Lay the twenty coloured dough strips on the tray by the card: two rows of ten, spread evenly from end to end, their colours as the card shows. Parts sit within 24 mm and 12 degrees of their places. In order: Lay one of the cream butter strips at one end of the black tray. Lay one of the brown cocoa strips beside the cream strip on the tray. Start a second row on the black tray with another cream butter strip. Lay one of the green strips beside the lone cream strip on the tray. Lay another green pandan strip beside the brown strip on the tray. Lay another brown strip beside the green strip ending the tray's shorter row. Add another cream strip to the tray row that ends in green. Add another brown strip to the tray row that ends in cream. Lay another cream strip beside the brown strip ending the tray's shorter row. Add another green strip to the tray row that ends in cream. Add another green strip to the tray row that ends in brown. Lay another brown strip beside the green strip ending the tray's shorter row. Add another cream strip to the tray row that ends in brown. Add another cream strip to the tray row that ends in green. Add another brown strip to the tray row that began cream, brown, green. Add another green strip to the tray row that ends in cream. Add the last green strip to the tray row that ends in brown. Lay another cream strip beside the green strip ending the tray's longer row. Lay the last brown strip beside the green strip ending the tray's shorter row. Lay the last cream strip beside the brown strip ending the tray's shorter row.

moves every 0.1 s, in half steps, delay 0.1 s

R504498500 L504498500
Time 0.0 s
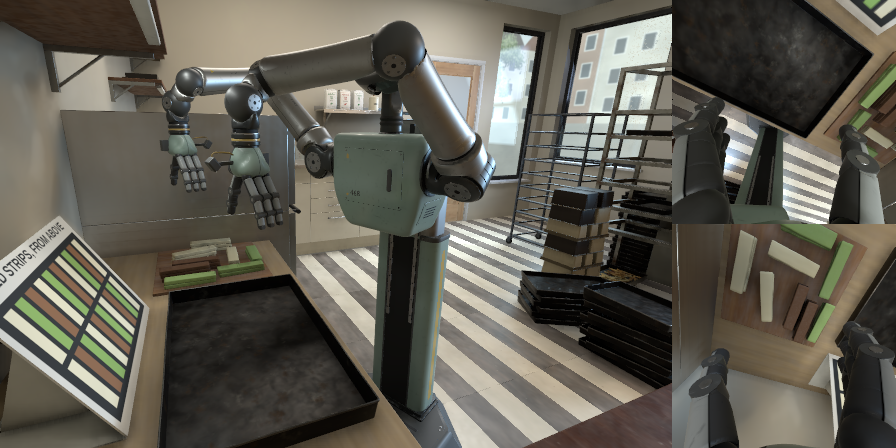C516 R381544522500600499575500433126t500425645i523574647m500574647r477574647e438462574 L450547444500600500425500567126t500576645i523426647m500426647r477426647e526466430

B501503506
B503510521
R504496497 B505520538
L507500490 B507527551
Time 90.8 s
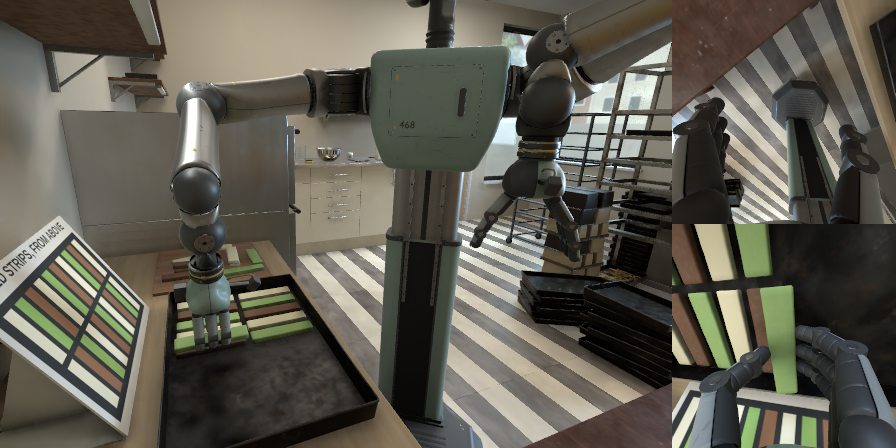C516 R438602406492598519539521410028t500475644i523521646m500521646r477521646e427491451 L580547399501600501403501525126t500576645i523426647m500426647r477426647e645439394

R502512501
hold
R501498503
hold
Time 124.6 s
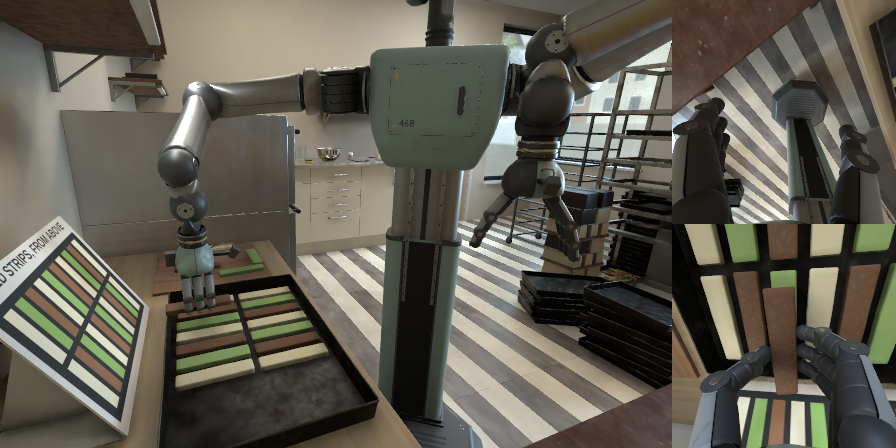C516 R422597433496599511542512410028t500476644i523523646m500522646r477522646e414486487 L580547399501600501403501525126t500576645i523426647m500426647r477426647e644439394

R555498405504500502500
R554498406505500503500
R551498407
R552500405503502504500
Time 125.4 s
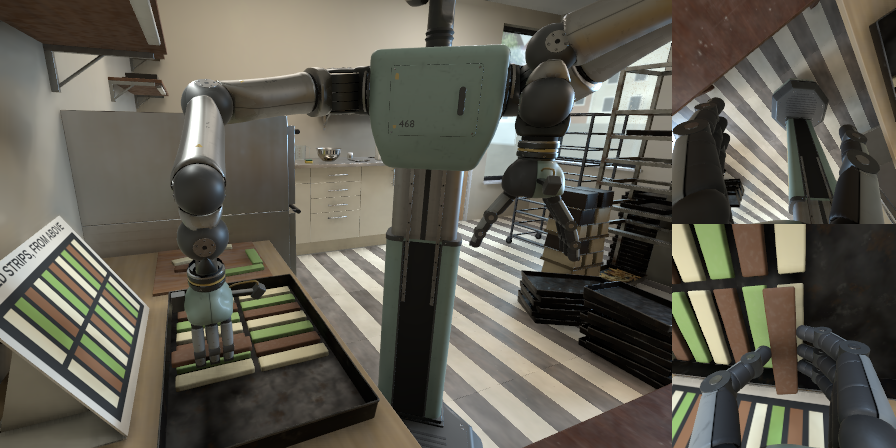C516 R444598391493598518540519410028t500476644i523523646m500522646r477522646e435489440 L580547399501600501403501525126t500576645i523426647m500426647r477426647e645439394

R519528467499500502500
R505522489499500502500
R499512502
hold
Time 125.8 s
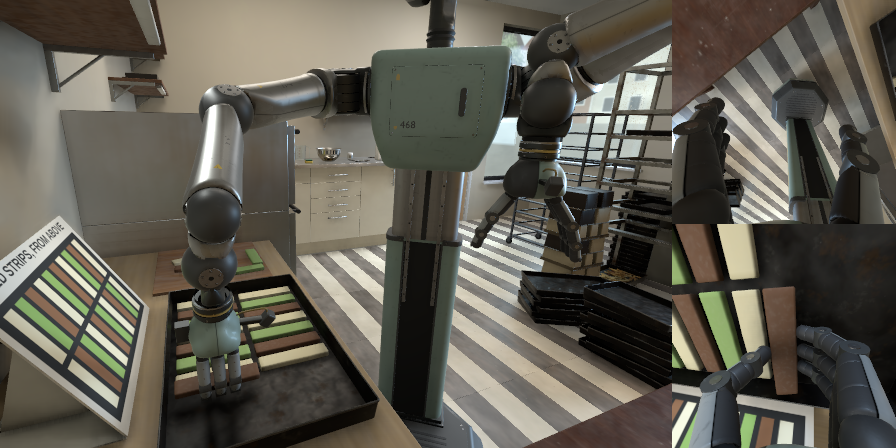C516 R449605382492598519539521410028t500476644i523523646m500522646r477522646e446494430 L580547399501600501403500525126t500576645i523426647m500426647r477426647e645439394

hold
hold
R502510501t500502500r500499500
R500520500t500501500i500499500m500499500
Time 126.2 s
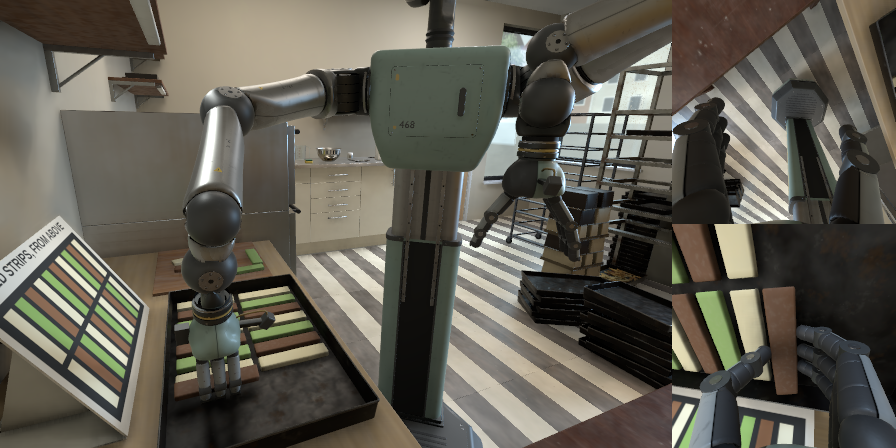C516 R449605382492598519539521410028t500476644i523523646m500522646r477522646e447495430 L580547399501600501403500525126t500576645i523426647m500426647r477426647e645439394

R500518500t500499500i500501500m500501500r500501500
R500508500
R502498501t500499500i500502500m500502500r500501500
R502492501t500499500r500502500
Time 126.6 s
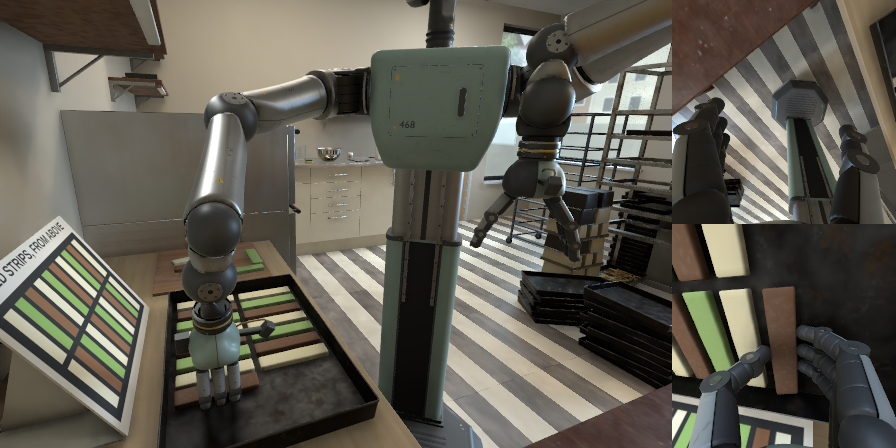C516 R449609382492598519539521410030t500475645i523523646m500523646r477523646e448497429 L580547399501600501403500525126t500576645i523426647m500426647r477426647e645439394

R503480504t500497500i500504500m500504500r500504500
R500468513t500493500i500507500m500506500r500507500
R493458541498500499500m500506500
R486458571496498498500
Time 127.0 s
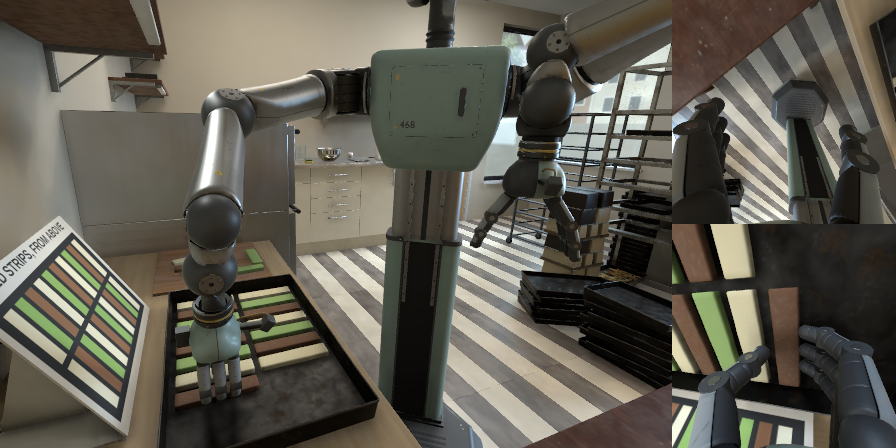C516 R449605382492598519539521410036t500473645i523527646m500526646r477526646e446494430 L580547399501600501403500525126t500576645i523426647m500426647r477426647e645439394

R482468597495498497500t500497500r500502500
R481480605496500496500e429478583
R482490607497500496500
R483496604496500498500r500501500
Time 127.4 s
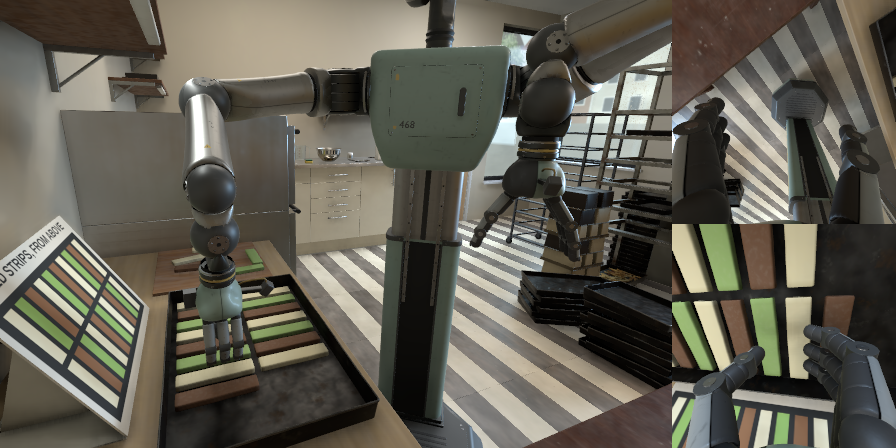C516 R445599401493599515541517410045t500468645i523531646m500530646r477530646e429488448 L580547399501600501403500525126t500576645i523426647m500426647r477426647e645439394

R483498604496500498500
R482498607497500496500
R482498610497498496500
R482498605496498498500
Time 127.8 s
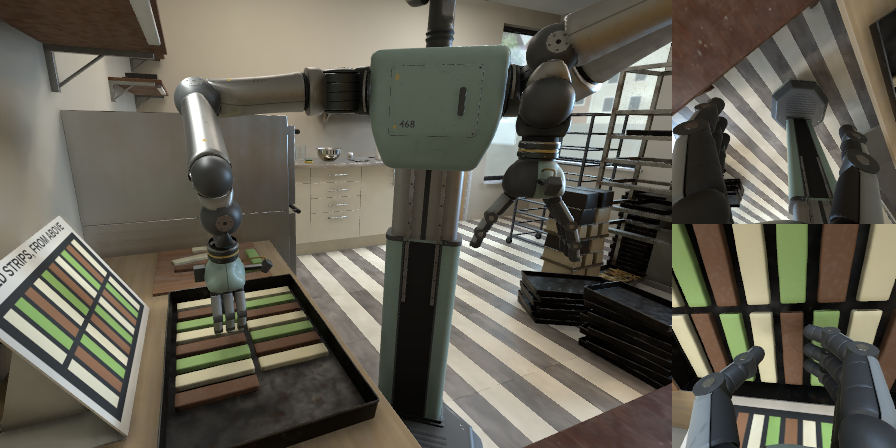C516 R440598423494599512541514410045t500468645i523531646m500530646r477531646e418486470 L580547399501600501403500525126t500576645i523426647m500426647r477426647e645439394

R482498605496500498500
R482498605496500498500
R483498604496500498500
R482498605496498498500
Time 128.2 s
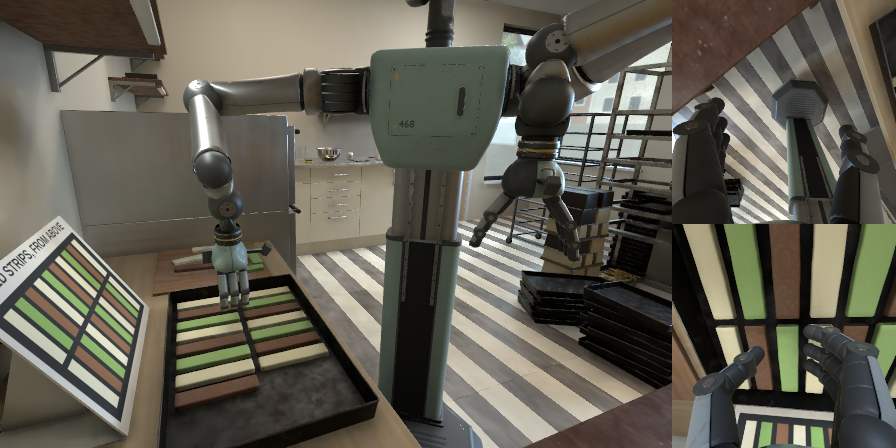C516 R435598449496600509542510410045t500468645i523531646m500530646r477531646e414484502 L580547399501600501403500525126t500576645i523426647m500426647r477426647e645439394

R482498603496498498500
R482498605496500498500
R483498604495500497500e538486620 Le498500499
R482498605495500497500e549486624
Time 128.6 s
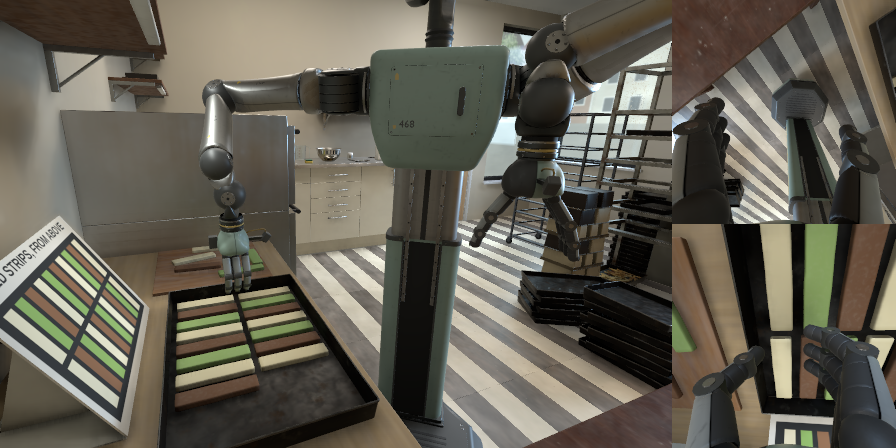C516 R431598469497600507543507410045t500468645i523531646m500531646r477531646e417481521 L580547399501600501403501525126t500576645i523426647m500426647r477426647e645439394

R482498601495498497500e554482610
R482498603496498498500e558474594
R482502605496500498500e561474587
R482506601496500498500e558478572
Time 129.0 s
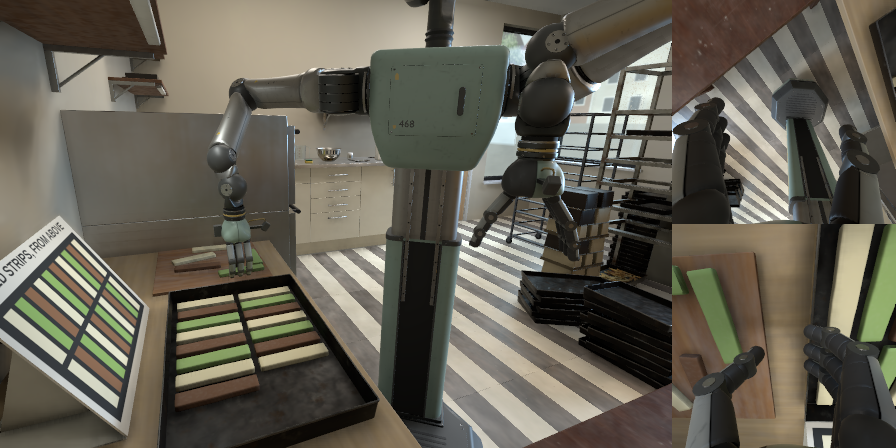C516 R427598492499600503544503410045t500468645i523531646m500531646r477531646e429477546 L580547399501600501403501525126t500576645i523426647m500426647r477426647e645439394

R485512587e544482549
R488518572497500501500e534490535
R492520543497500501500
R497520519
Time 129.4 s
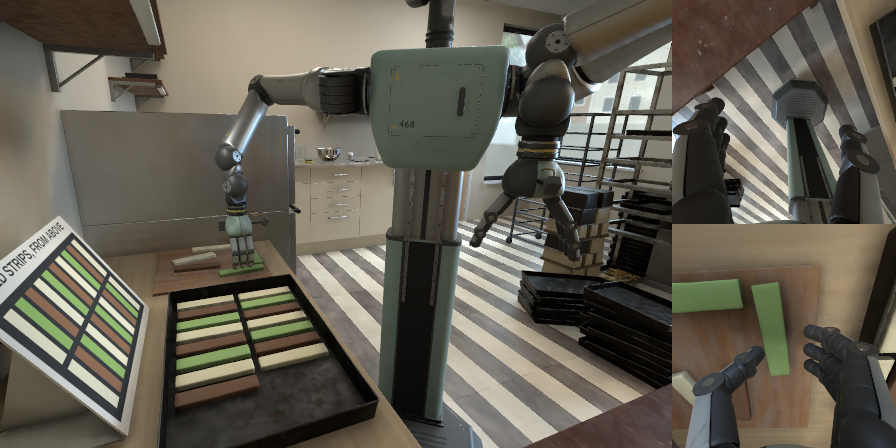C516 R423601511500600501544501410045t500468645i523531646m500531646r477531646e440473559 L580547399501600501403501525126t500576645i523426647m500426647r477426647e645439394

R499512506
R502502501
hold
hold
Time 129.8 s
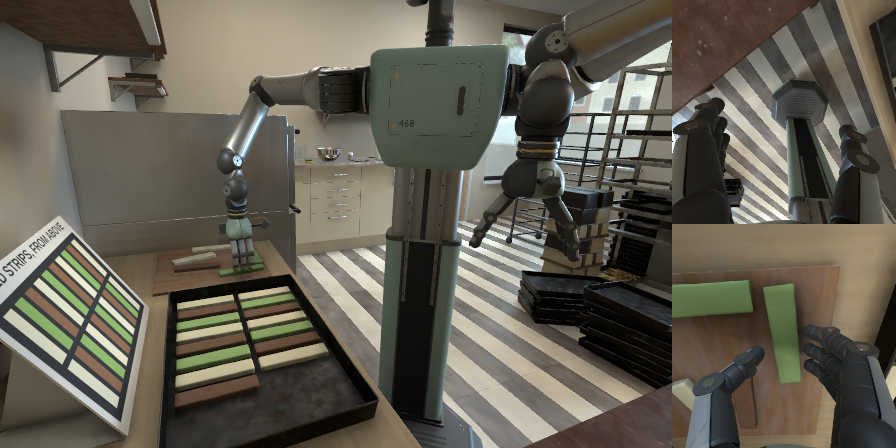C516 R422604514500600500544500410045t500468645i523531646m500531646r477531646e440474559 L580547399501600501403501525126t500576645i523426647m500426647r477426647e644439393

R504510500498494499500t500501500i500499500m500499500r500499500
R505520498498490499500t500505500i500495500m500496500r500496500
R503520499
R502516501500498500500i500495500m500496500r500496500
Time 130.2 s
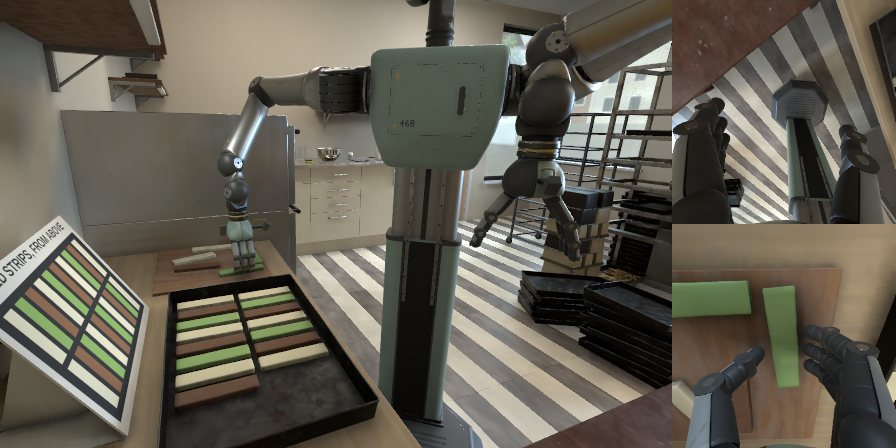C516 R423607513500600500548499412042t500470645i523529646m500529646r477529646e438475557 L580547399501600501403501525126t500576645i523426647m500426647r477426647e644439393

R504508502t500505500i500495500m500496500r500496500
Rt500504500i500496500m500496500r500496500
Rt500504500i500496500m500496500r500496500
Rt500504500i500495500m500496500r500496500
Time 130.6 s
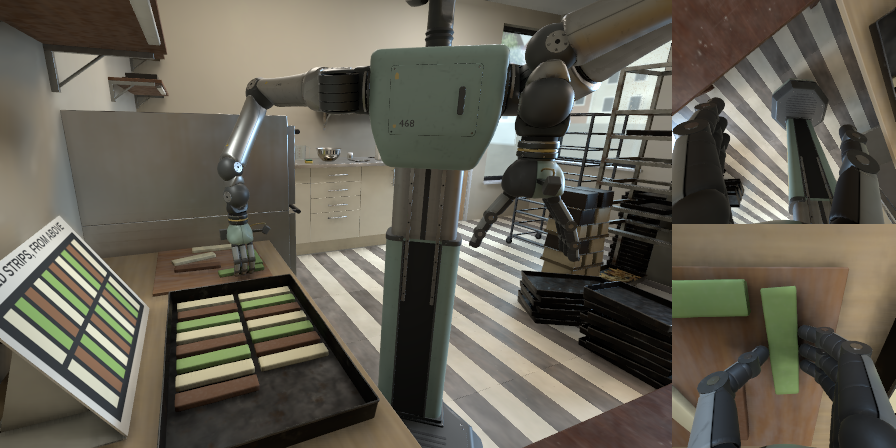C516 R423609513500600500548500412034t500474645i523524646m500525646r477525646e437476556 L580547399501600501403501525126t500576645i523426647m500426647r477426647e644439393

Rt500499500i500501500m500496500r500496500
Rt500501500i500499500m500501500r500501500
Rt500504499m500499500r500499500
R502496501t500505499i500497500
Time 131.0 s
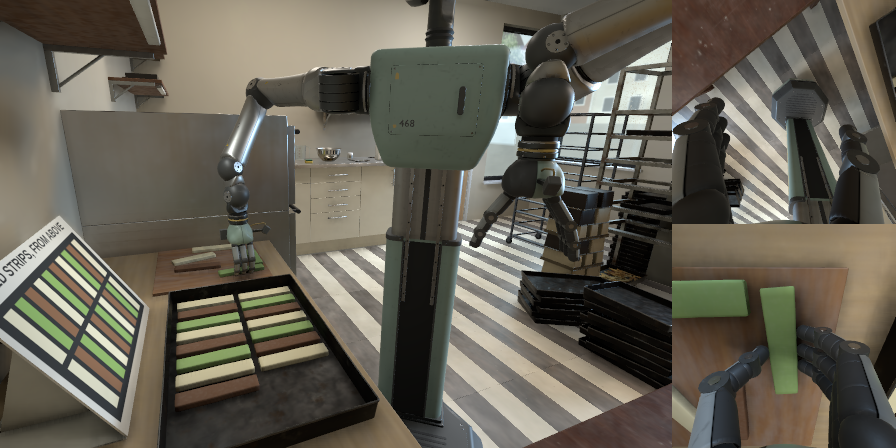C516 R423609513500600500548500412032t500474645i523523647m500523647r477523646e437476556 L580547399501600501403501525126t500576645i523426647m500426647r477426647e644439393

R503484499
R505468494i500497499m500498499r500498499
R519454471502500501500t500504499i500497499m500497499r500497499e506488505
R532448445504502502500e493496492
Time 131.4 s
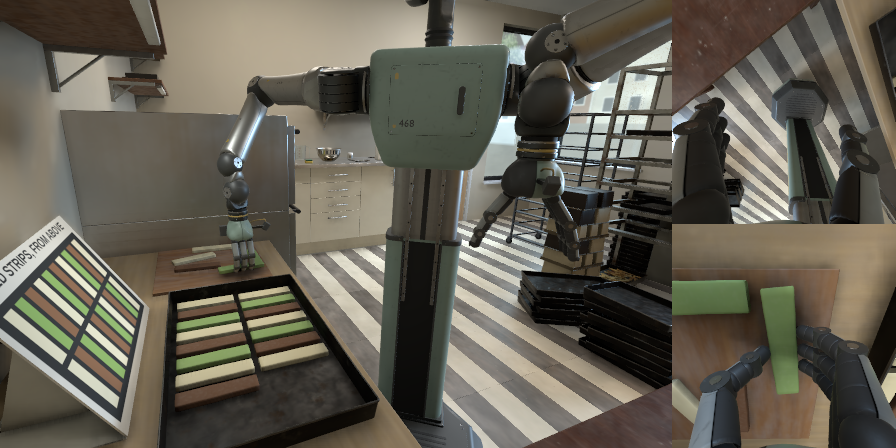C516 R424604512500600500548500412030t500475645i523522647m500523646r477523646e438474557 L580547399501600501403501525126t500576645i523426647m500426647r477426647e644439393

R542458425505502503500e472508470
R547474412505502503500
R547488407504502502500
R549494408504502502500
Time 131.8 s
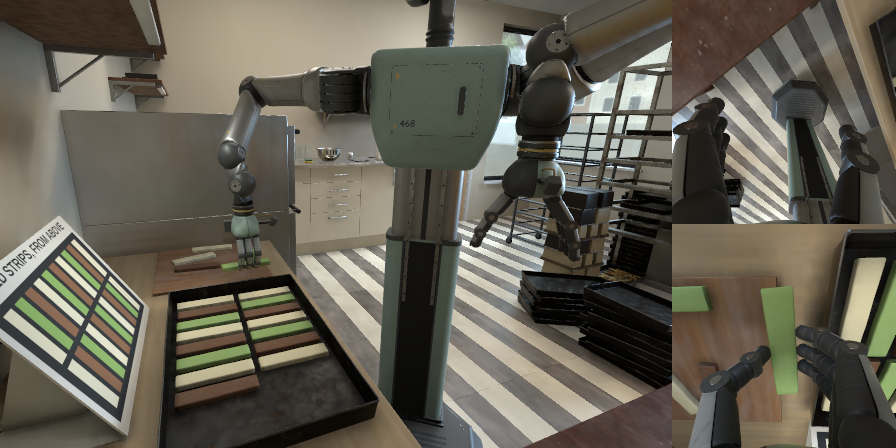C516 R433597494498600503547504412029t500476645i523522647m500522646r477522646e433475551 L580547399501600501403501525126t500576645i523426647m500426647r477426647e644439394

R551496409504502502500
R551498412504502500500
R551498409506502501500
R551498409505502503500
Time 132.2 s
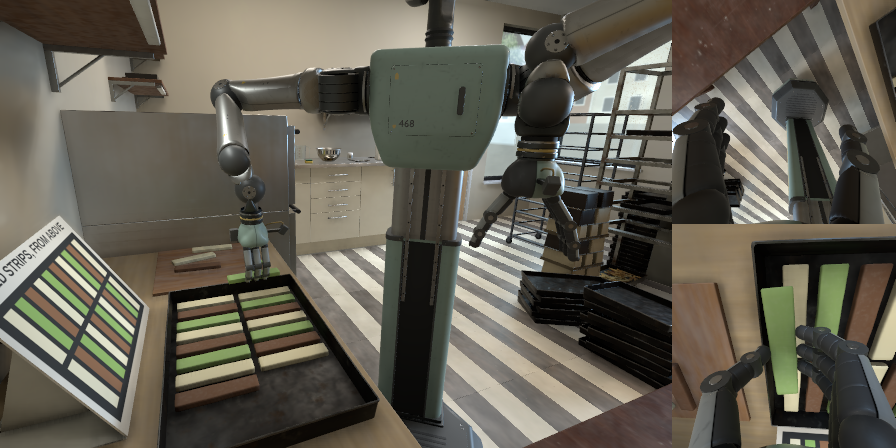C516 R443597474498600506545507411028t500476645i523522647m500522646r477522646e419481527 L580547399501600501403501525126t500576645i523426647m500426647r477426647e644439394

R550498406504502502500
R548498410504502502500
R550498411504502502500e509514354
R551498409504502502500e520506355
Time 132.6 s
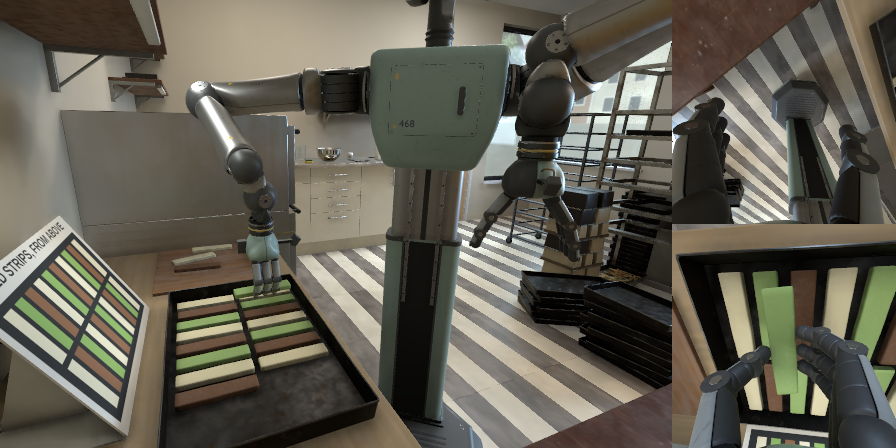C516 R454597453496599510544510411028t500476645i523522647m500522646r477522646e414485495 L580547399501600501403501525126t500576645i523426647m500426647r477426647e644439394

R550498406504502502500
R549498408504502502500
R551498409503502504500
R549498408503502504500
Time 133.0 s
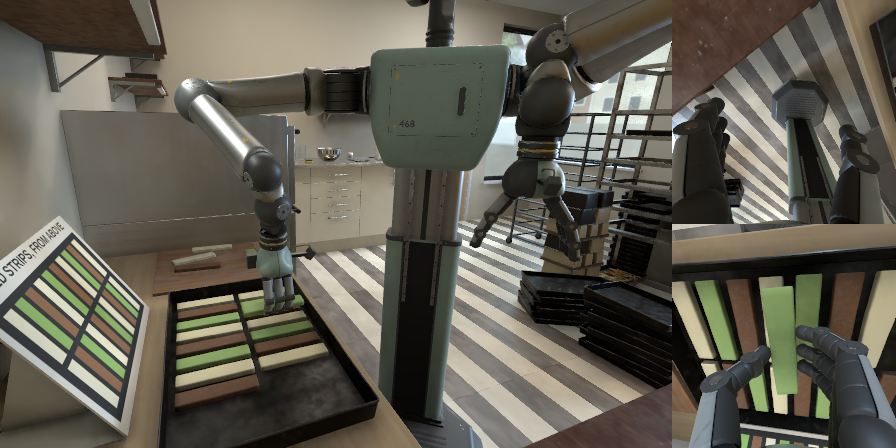C516 R465597432495599513542514410028t500476645i523522646m500522646r477522646e419487466 L580547399501600501403501525126t500576645i523426647m500426647r477426647e644439394

R548500410504502502500
R549502408504500502500
R549506408504500502500e570506410
R547512412504502502500
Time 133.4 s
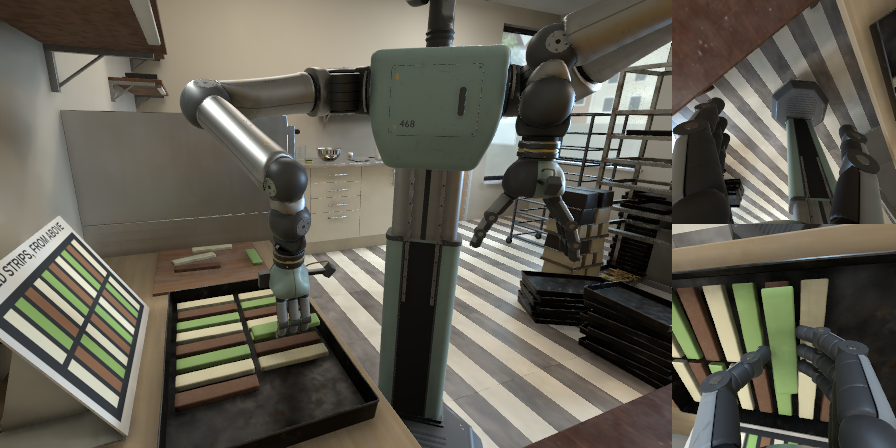C516 R476597412493598516541517411028t500476645i523522646m500522646r477522646e431489445 L580547399501600501403501525126t500576645i523426647m500426647r477426647e644439394

R541520424501502503500
R530530446501502503500
R515528470
R505522489
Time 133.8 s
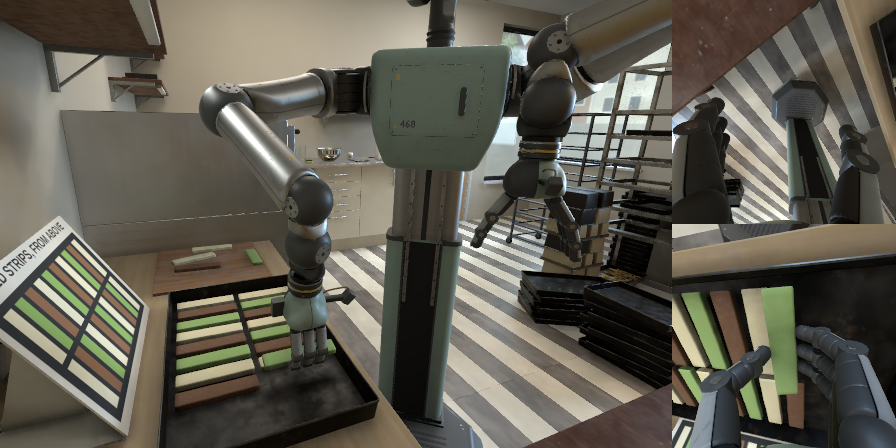C516 R484603397492598519539520410028t500476645i523522646m500522646r477522646e446493430 L580547399501600501403500525126t500576645i523426647m500426647r477426647e645439394

R499512502
hold
R499500502
hold
